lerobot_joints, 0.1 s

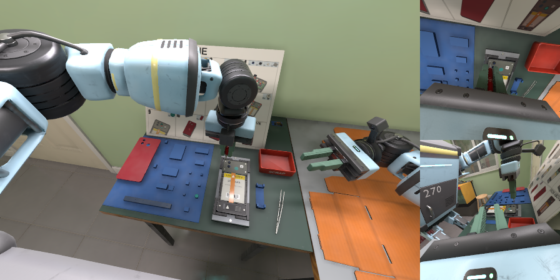R joints 88 55 -66 86 -18 81 -97, 476 -192 112, -32 95 0, 95 32 0, 20. L joints 133 13 -101 90 99 -81 -110, 509 8 69, 0 0 -100, -11 -99 0, 10. Torso joints 304. Base. Head 9 49. Camera 222 12 439, 65 10 -75, 15 -99 0
{"right_j1.pos": 87.9, "right_j2.pos": 54.5, "right_j3.pos": -65.5, "right_j4.pos": 85.9, "right_j5.pos": -18.4, "right_j6.pos": 80.7, "right_j7.pos": -97.0, "right_grip.pos": 18, "left_j1.pos": 132.5, "left_j2.pos": 12.6, "left_j3.pos": -101.0, "left_j4.pos": 90.5, "left_j5.pos": 98.6, "left_j6.pos": -81.0, "left_j7.pos": -109.9, "left_grip.pos": 9, "t1.pos": 304.1, "forward.pos": 0.0, "left.pos": 0.0, "turn_left.pos": 0.0, "pan.pos": 8.7, "tilt.pos": 48.6}

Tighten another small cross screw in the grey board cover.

{"right_j1.pos": 87.9, "right_j2.pos": 54.4, "right_j3.pos": -65.6, "right_j4.pos": 85.8, "right_j5.pos": -18.4, "right_j6.pos": 80.7, "right_j7.pos": -97.0, "right_grip.pos": 18, "left_j1.pos": 131.4, "left_j2.pos": 12.9, "left_j3.pos": -100.2, "left_j4.pos": 90.7, "left_j5.pos": 97.5, "left_j6.pos": -81.5, "left_j7.pos": -135.7, "left_grip.pos": 0, "t1.pos": 303.9, "forward.pos": -0.1, "left.pos": 0.0, "turn_left.pos": 0.0, "pan.pos": 8.8, "tilt.pos": 48.6}
